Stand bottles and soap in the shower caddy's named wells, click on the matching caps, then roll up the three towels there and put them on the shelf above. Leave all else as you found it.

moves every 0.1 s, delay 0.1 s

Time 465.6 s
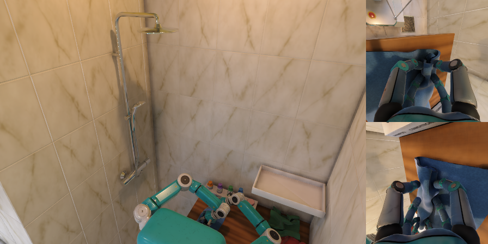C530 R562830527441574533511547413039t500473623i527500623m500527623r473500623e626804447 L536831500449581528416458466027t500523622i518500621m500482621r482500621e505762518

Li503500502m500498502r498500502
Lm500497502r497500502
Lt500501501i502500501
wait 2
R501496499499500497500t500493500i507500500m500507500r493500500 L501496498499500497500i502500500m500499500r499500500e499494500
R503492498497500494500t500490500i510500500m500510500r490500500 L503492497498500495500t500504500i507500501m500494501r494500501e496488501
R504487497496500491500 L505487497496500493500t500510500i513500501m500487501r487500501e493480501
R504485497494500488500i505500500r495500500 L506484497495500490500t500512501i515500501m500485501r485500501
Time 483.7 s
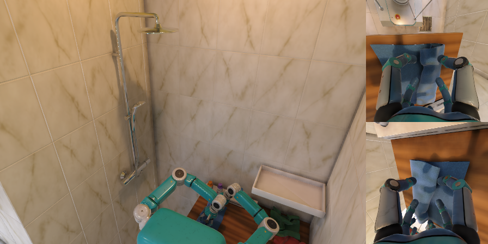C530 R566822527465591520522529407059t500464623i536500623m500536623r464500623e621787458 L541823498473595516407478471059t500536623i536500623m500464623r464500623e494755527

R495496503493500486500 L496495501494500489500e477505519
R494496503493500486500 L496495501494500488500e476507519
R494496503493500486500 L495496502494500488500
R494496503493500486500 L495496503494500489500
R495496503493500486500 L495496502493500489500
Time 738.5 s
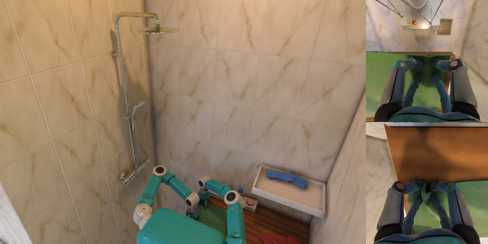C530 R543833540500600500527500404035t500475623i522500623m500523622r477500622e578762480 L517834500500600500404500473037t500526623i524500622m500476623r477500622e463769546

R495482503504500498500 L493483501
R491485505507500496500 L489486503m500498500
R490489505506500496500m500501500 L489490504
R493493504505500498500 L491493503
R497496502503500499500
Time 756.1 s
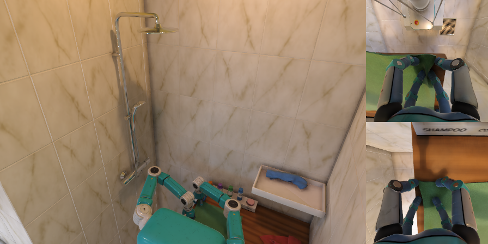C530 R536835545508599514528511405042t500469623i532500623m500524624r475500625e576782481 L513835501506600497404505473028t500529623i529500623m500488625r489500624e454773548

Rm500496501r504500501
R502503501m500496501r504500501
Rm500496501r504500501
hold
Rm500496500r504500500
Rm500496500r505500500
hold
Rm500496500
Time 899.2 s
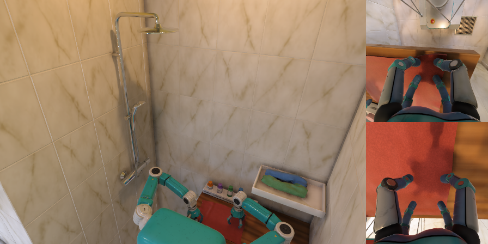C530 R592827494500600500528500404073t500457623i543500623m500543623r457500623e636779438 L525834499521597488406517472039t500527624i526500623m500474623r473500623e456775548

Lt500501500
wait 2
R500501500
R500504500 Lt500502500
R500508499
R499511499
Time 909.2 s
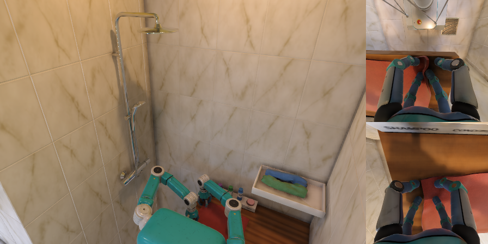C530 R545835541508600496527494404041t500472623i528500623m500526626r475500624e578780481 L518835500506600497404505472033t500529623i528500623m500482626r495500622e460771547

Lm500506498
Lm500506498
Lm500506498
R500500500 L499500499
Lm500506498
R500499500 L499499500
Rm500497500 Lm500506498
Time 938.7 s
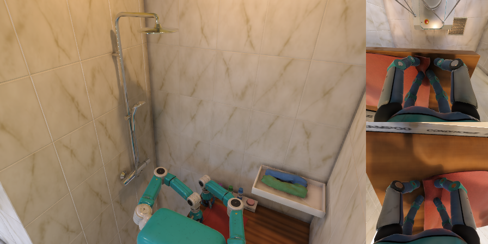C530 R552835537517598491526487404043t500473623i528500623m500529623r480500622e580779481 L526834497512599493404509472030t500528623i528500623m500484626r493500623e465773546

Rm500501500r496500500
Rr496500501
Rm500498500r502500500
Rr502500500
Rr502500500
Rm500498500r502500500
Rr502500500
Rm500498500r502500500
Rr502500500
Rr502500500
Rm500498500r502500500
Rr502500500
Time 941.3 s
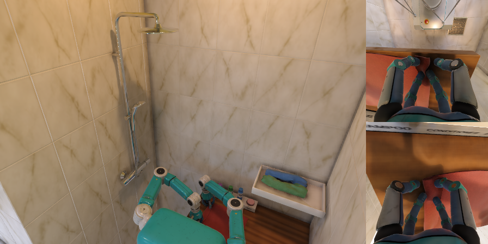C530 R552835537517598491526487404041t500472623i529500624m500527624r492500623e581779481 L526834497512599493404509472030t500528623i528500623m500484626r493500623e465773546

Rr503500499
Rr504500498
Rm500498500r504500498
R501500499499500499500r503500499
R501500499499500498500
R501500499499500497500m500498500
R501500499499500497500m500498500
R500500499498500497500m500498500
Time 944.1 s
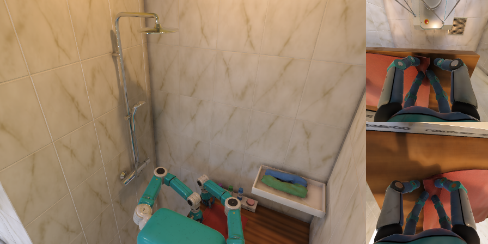C530 R552834537521597488525483405036t500472623i529500624m500522627r496500621e578778481 L526834497512599493404509472030t500528623i528500623m500484626r493500623e465773546

R498496499501499502500m500494498 L498497499500500501500m500507497
R499496500501500502500m500494498 L498497499m500507497
R498496500501500502500m500495499 L499497499m500507497
R498496499501500502500m500496499 L499497499501500500500
R499497499501500502500m500496499
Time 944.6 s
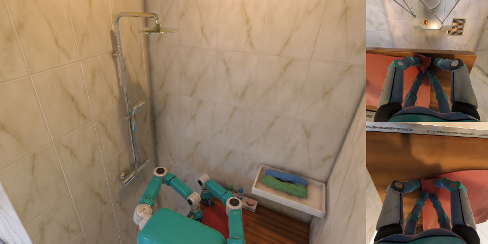C530 R551833537518598490527486405030t500472623i529500624m500516625r496500621e580778481 L526833497511599493404508472029t500528623i528500623m500485626r494500623e465772546

Rm500496499
Rm500496499
Rm500496499
Rm500495498
Rm500503500r497500500
Rm500503500
hold
Rm500503500r497500500
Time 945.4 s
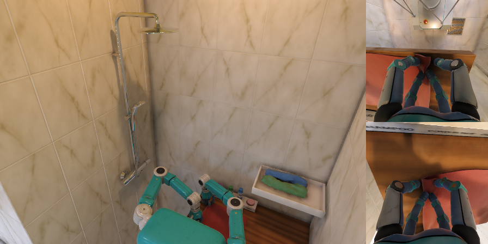C530 R551833537517598491527487405028t500472623i529500624m500514624r493500621e580778481 L526833496511599494404509472029t500528623i528500623m500485626r494500623e465772546

hold
Rm500503500r497500500
hold
Rm500503500r497500500
hold
Rm500503500r497500500
hold
Rm500503500r497500500
hold
Rm500502500r497500500
R500499499m500502500r497500500
R501500499m500502500r497500501
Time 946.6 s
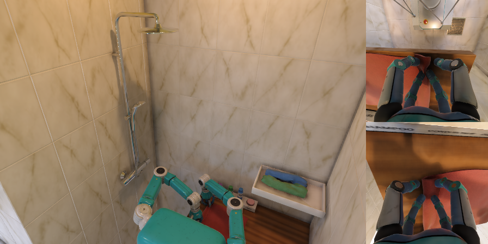C530 R551833537517598491527487405036t500472623i529500624m500522624r485500621e580778481 L526833496511599494404509472029t500528623i528500623m500485626r494500623e465772546

R502501498m500502500r496500501
R502502498r496500501
R502502498m500501499
R502502498r496500500
R502501498r496500500
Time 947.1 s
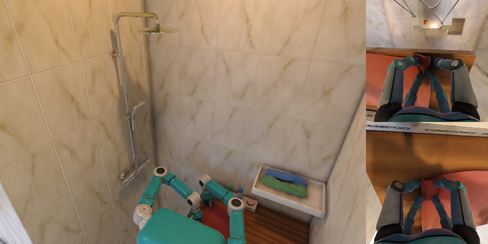C530 R552834537517598491527487405037t500472623i529500624m500523624r481500622e582778480 L526833496511599494404509472029t500528623i528500623m500485626r494500623e465772546

R502500499r496500501
Rr495500501
R500499499r495500501
hold
Rr496500500
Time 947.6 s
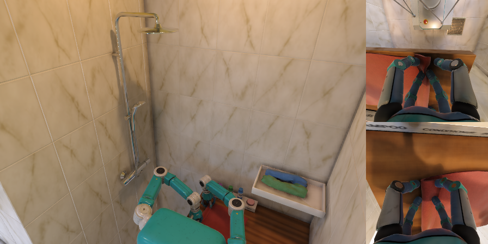C530 R553835536517598491527487405037t500472623i529500624m500523623r473500623e582779480 L526833496511599494404509472029t500528623i528500623m500485626r494500623e465772546

Rr502500501
hold
Rr502500501
Rr502500501
Rr502500500
Rr502500500
Rr502500500
Rr502500500
Rr502500500
Rr502500500
Rr502500500
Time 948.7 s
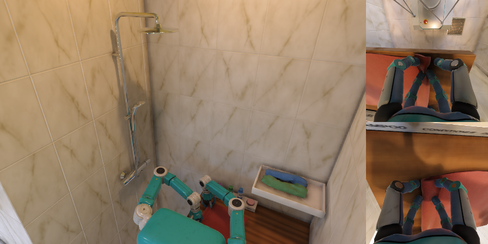C530 R553835536517598491527487405037t500472623i529500624m500523623r480500624e582779480 L526833496511599494404509472029t500528623i528500623m500485626r494500623e465772546

Rr502500500
Rr503500500
Rm500498500
Rr503500500
Rm500498500
Rm500498500r503500500
Rm500498500
Rm500498500
Rm500498500r503500500
Rm500497500
hold
hold
Rm500497500r503500500
hold
Rr504500499
Rm500497500r505500498
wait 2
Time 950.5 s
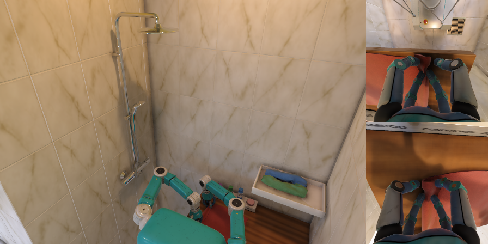C530 R553834536517598491527487405034t500472623i529500624m500520626r487500625e582779480 L526833496511599494404509472029t500528623i528500623m500485626r493500623e465772546

Rm500497500r504500499
hold
Rr504500499
Rm500497500r505500498
hold
Rr505500498
Rm500496499r505500498
hold
R499499500m500496499r505500498 L499498499
R498498500501500501500m500496499 L498498500500500501500
R497497501502500502500m500496499 L497498500
R497497501m500496499r505500498 L497499500
R497497500501500502500m500496499 L497499500
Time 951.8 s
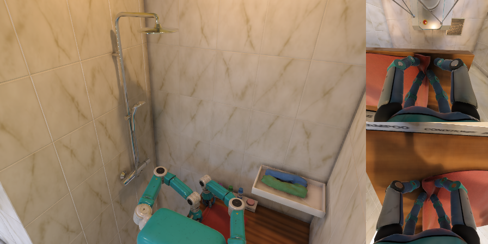C530 R552834537515599492527488404032t500472623i529500624m500518626r491500624e583778480 L525833497510599494404508472029t500528623i528500623m500485626r493500623e464772546

R496497500501500502500m500496499r504500499 L497499500
R497497500501500502500m500496499 L498498500501500501500
R497497501m500496499r502500499 L498498500
R497496501501500501500m500496499 L498498500
R497496500501500502500m500495499 L497499500
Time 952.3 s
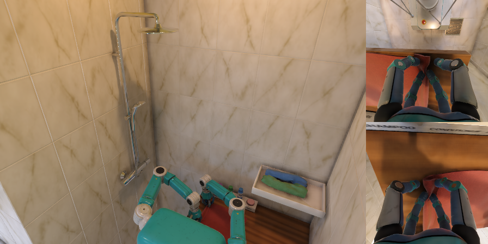C530 R550833537512599493527490404030t500472623i529500624m500516626r494500623e583778480 L524833497509599495404507472029t500528623i528500623m500485626r493500623e464771546

L498499500
Rm500495498
Rm500494498
hold
R499499500
R497499501501500500500 L497499500
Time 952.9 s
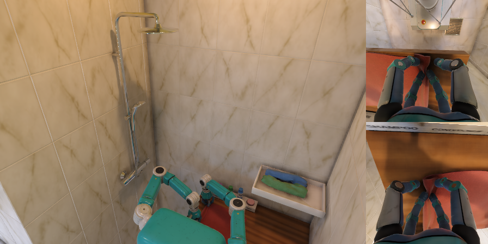C530 R550833537510599494527491404029t500472623i529500624m500515626r494500623e583778480 L523833497509599495404507472029t500528623i528500623m500485626r493500623e463771546

R495498501501500501500 L495498501
R494495501502500503500 L495496501501500502500
R495493501503500505500 L497493500503501505500
R502493498504500508500 L502492497505501509500
R507493495506500511500 L508493494506500512500
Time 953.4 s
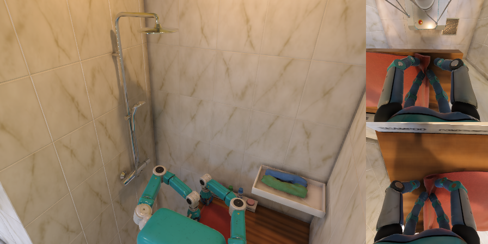C530 R548831538503600499528498404029t500472623i529500624m500514626r494500623e587778479 L522831498502600499404502473029t500528623i528500623m500486625r493500623e467768545

R511494494507500513500e538511487 L512495492507499513500
R512496493507500513500e537514485 L513496492507500512500e539488482
R512498493507500513500e536516482 L512498492507500512500
R512498492507500513500 L512499492507500513500
R512499492507500513500 L512501491507500513500
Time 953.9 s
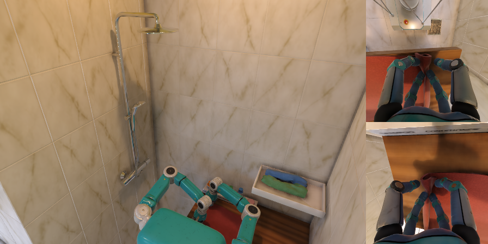C530 R554830535480597512526517405028t500472623i529500624m500514626r493500623e606785470 L528830495478597512406482472028t500528623i528500623m500486625r493500623e487764535

R512501493506500513500 L512502492507500512500
R512502494506500512500m500494498 L511504493506500511500
R511503494505500511500 L511505493505500510500
R508503495504500508500 L508504494504500507500e518501483
R505502496503500505500 L505503496503500504500e513496486
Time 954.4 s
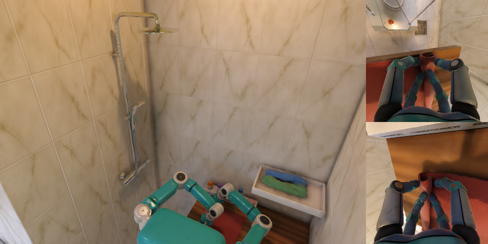C530 R559832532461589522521532408028t500472623i529500624m500514626r493500623e618794460 L534832491460589522411467469028t500528623i528500623m500486625r493500623e501765524

R502500498 L502501498
hold
L500499499500500500500
hold
hold
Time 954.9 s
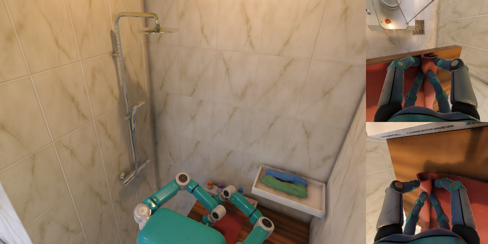C530 R560832532459588523520533408028t500472623i529500624m500514626r493500623e619795459 L534833491459588523411466468028t500528623i528500623m500486625r493500623e502764522

hold
R500499499 L500499499
R502499499500500501500 L501499499
R503500498 L502500499501500501500
R503500498501500501500 L502500498
R502499498 L502499498
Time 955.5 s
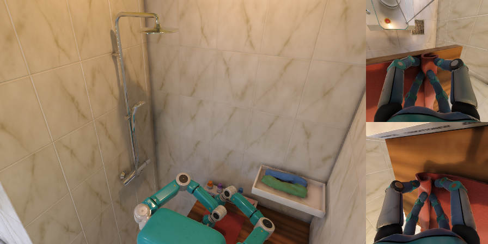C530 R561833531458588523520534408028t500472623i529500624m500514626r493500623e620795458 L535833491458588523412466468028t500528623i528500623m500486625r493500623e503764521

R502499499
L501499499
R501499499 L500500499500500501500
hold
hold
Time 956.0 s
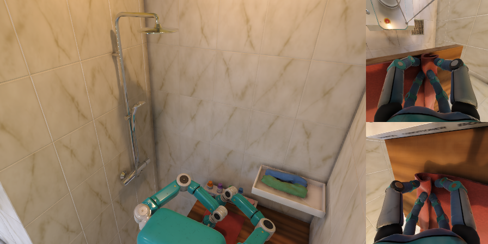C530 R562833531458588524520534408028t500472623i529500624m500514626r493500623e620795457 L536833491457587523412465468028t500528623i527500623m500486625r493500623e504765520

hold
R501498499499500498500t500498500i500500499m500518496r474500499 L501498498499500497500t500502500i501500500m500483497r474500499
R503497498497500495500t500490500i508500499m500529494r461500497 L502497496497500494500t500510500i511500500m500471495r461500497
R502496498496500493500t500483500i516500499m500537494r455500496 L502497496496500493500t500517500i521500499m500463495r454500495
R502496497496500492500m500522499r476500500 L502496497496500492500i517500500m500478499r476500499
R502495497496500491500m500509501r492500501 L503495497496500492500i513500499m500491501r493500501
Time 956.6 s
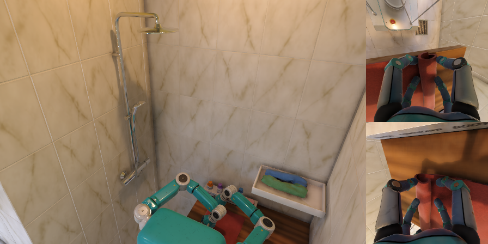C530 R563832530465591520522529407068t500460623i539500623m500542621r456500621e619792460 L537833489464591519409471470068t500540624i539500623m500458621r456500621e501764523

R502495498496500492500i504500500m500500502r502500502 L502494497496500492500i506500500m500500502
R501496499 Li501500500
R500498499499500498500 L500498499r502500501
R500498499 Li498500501
Li498500500
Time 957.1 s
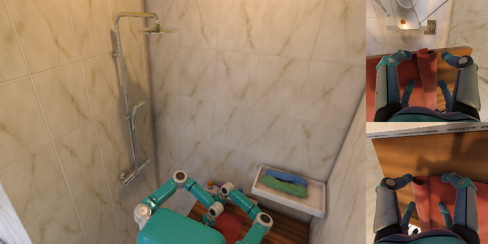C530 R564831530473595515524522406076t500455623i545500623m500545623r455500623e617788462 L538831488472595515407478471076t500545623i546500623m500455623r454500623e499763525

Rt500504500i496500500m500496500r504500500 L499498500500500499500t500496500i496500500m500504500r504500500
R500495499499500499500t500512500i488500500m500488500r512500500 L500495500499500498500t500488500i488500500m500512500r512500500
R500491500498500497500t500512500i488500500m500488500r512500500 L500491500498500497500t500488500i488500500m500512500r512500500
R499487500497500494500t500511500i489500500m500488500r512500500 L499486500497500495500t500490500i488500500m500511500r512500500
R498484501496500492500t500504499i495500499m500495499r505500499 L499483502496500492500t500496499i494500499m500506499r506500499
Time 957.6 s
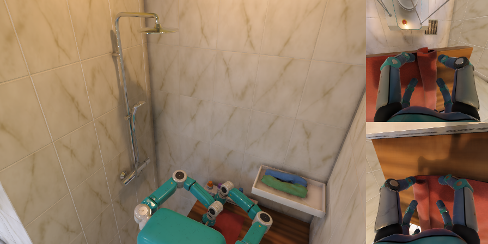C530 R564828530478597512525518405053t500467623i534500623m500534623r466500623e615785464 L538828489477597512406481471053t500533623i534500623m500466623r466500623e496762527

R495485503495500490500t500503500i498500500m500498500r502500500 L495485504495500490500t500497500i497500500m500503500r503500500
R492489505494500488500t500503499i497500499m500497499r503500499 L492490504494500488500t500496499i495500499m500505499r505500499
R489493505494500487500t500506498i492500498m500492498r508500498 L489493505493500488500t500491498i488500497m500512497r512500497
R487495505494500487500t500501500i499500500m500499500r501500500 L488495506493500488500t500498499i497500499m500503499r503500499
R486500506493500487500t500503499i495500499m500496499r505500499 L487498506493500487500t500503501i502500501m500497501r497500501
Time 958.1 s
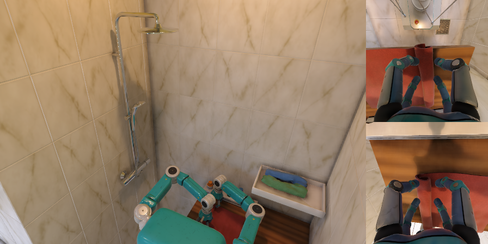C530 R560823532498600501527502404040t500473622i527500622m500527622r473500622e602776473 L534824491498600501404498472036t500525622i524500621m500476621r476500621e481761538

R486503507494500488500t500497502i503500502m500503502r497500502 L486502507493500488500
R489504505495500490500t500497501i502500501r498500501 L489504505495500490500
R493502503497500493500t500497501 L493503503497500493500
R496500501499500496500 L496501501i501500500
L498499500
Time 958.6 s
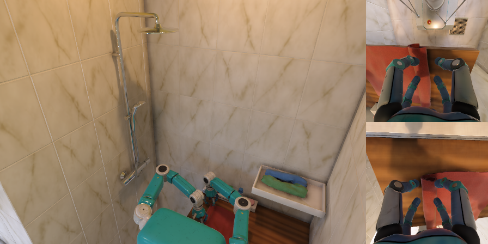C530 R556825535513599493527490404046t500470623i529500623m500530623r471500623e588774479 L530825494513599493405511472046t500530623i529500623m500470623r470500623e468766544

R500499499500500500500
R500499499
L500499499
R499501498 L501501498
R500503497 L502503497
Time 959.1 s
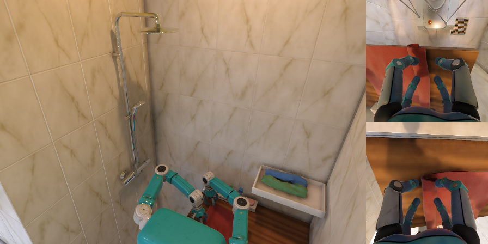C530 R556825535514599493527489404046t500470623i529500623m500530623r471500623e588774479 L530826494513599493405511472046t500530623i530500623m500470623r470500623e468766544

R500506496 L504506495
R500508496 L506508494
R501510495 L506509494
R501510496 L505509494
R500510497 L503511495
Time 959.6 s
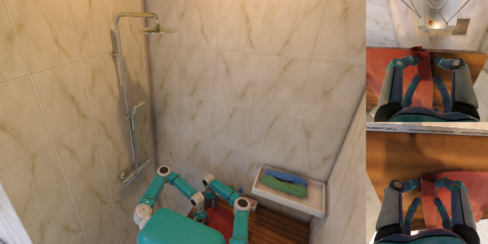C530 R556830533514599493527489404046t500470623i529500623m500530623r471500623e590777478 L533830491513599493405511472046t500530623i530500623m500470623r470500623e473769543

R500510498 L501511497e504506499
R500508499 L501509499e500504501
R500505499 L500506499e501503500
hold
hold
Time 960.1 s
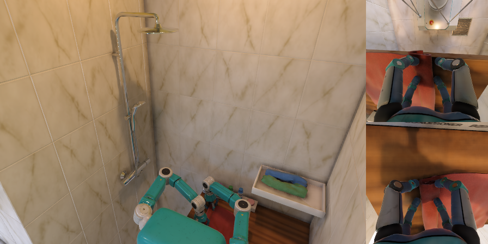C530 R556834532514599493527489404046t500470623i529500623m500530623r471500623e591779478 L533835490513599493405511472046t500530623i529500623m500470623r470500623e474771543

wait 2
Ri501500501 Lm500503501r503500501
hold
Lm500503501r503500501
Lm500503501r503500501
Ri501500500 Lm500503501r503500501
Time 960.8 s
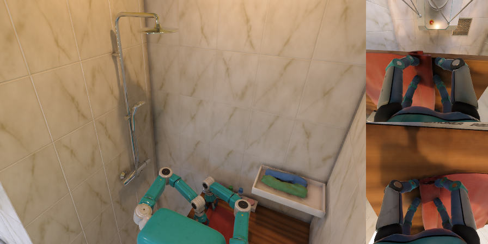C530 R556834532514599493527489404046t500470623i530500623m500530623r471500623e591779478 L533835490514599493405511472044t500530623i529500623m500472625r474500625e474771543

Lm500503501r503500501
Rm500501500 Lm500504501r504500501
hold
Lr504500501
Lm500504501
Lr504500500
Lr505500500
L499501499m500505500r506500499
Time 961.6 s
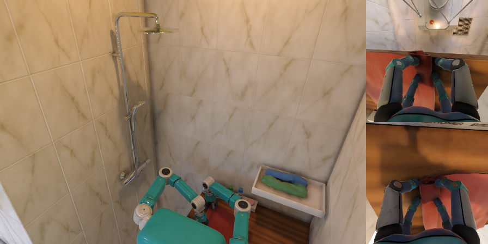C530 R556834532514599493527489404046t500470623i530500623m500530623r471500623e591779478 L534834490514599493405512472043t500530623i529500623m500473627r480500626e474771543

Ri501500500 Lm500506500r506500499
Lm500506499r507500498
Lm500507499r507500498
Rm500498501r502500501 Lr507500498
Lm500507499r507500498
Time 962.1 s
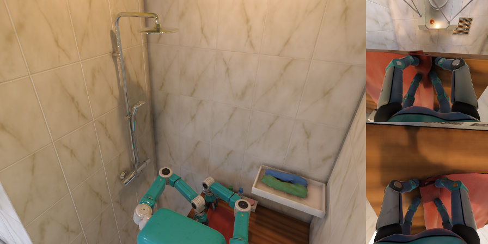C530 R556834532514599493527489404046t500470623i530500623m500530623r471500623e591779478 L534834490514599493405512472042t500530623i529500623m500475628r487500625e474771543

Lm500508498r507500498
Rm500498501r502500501 L498501499499500501500r506500498
Rm500498501r502500501
Rr502500501
Rm500498501r502500501
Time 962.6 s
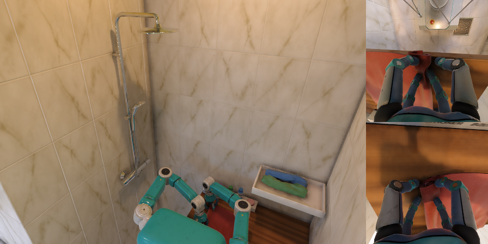C530 R556834532514599493527489404045t500470623i530500623m500529625r474500625e591779478 L534834491514599493405512472041t500530623i530500623m500476627r493500623e473771543

Rr502500501
Rm500498500r502500500
R500500500m500498500r502500500
Rr502500500
Rr502500500
Rr502500500
Rm500496499r503500500
Rm500498500
Rr503500500
hold
Rr503500500
hold
Rr503500500
Rr503500500
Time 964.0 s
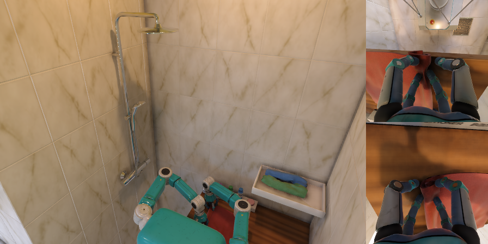C530 R556834532514599492526489404045t500470623i530500623m500529626r483500626e591779478 L534834491514599493405512472041t500530623i530500623m500476627r493500623e473771543

Rr503500500
Rr504500499
Rr504500499
Rr505500499
Rm500498501r504500499
Rr505500498
Rr505500498
R500500500m500497500r505500498
R499499500m500497500 L498500499
R499498500r504500498 L498499500
R498497501r504500498 L497498501
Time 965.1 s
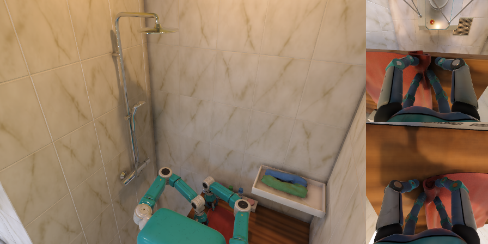C530 R556834532514599492527489404045t500470623i530500623m500529627r490500624e590779478 L534834491514599492405511472040t500530623i530500623m500476627r493500623e473771543

R498497501m500497500r504500499 L497498501m500507499
R497497501 L496498501m500507499
R497497501501500501500 L496497500500500501500m500507498
R497497501m500496500 L496497500m500508498
R498497501 L497498501501500501500m500508498
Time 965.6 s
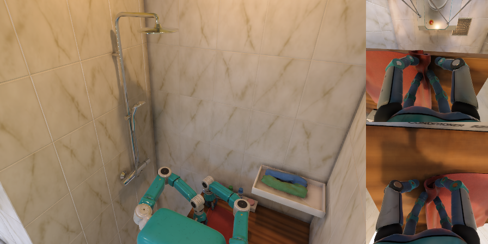C530 R555833533513599493527490404044t500470623i530500623m500528627r494500623e590779478 L532833492513599492405511472037t500530623i530500623m500480627r493500623e472770543

R498497501m500496499 L497498502m500508498
R497497501m500495499 L497497501m500508497
R497498501500500501500m500495499 L497497501m500508497
R497498500 L498498501500500501500m500508497
R499498500m500496499 Lm500508497r501500499
